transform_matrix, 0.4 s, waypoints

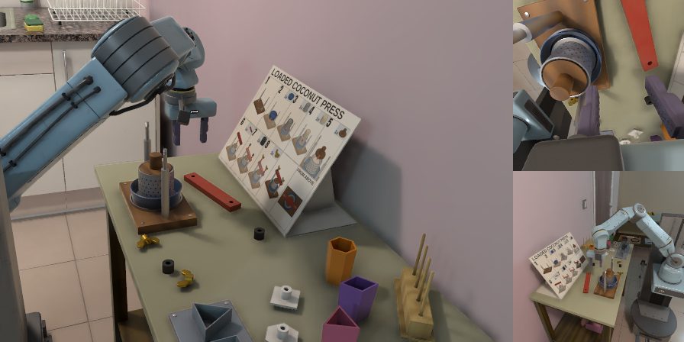R 332 -456 159, 0 0 -100, 2 -100 0, 49. Camera -684 -166 612, 81 -39 -44, -39 -92 8
matrix: 1.000 0.024 0.002 0.332 0.024 -1.000 0.002 -0.456 0.002 -0.002 -1.000 0.159; gripper: 0.049

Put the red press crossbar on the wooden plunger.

matrix: 0.953 0.303 -0.002 0.340 0.303 -0.953 0.001 -0.517 -0.001 -0.002 -1.000 0.034
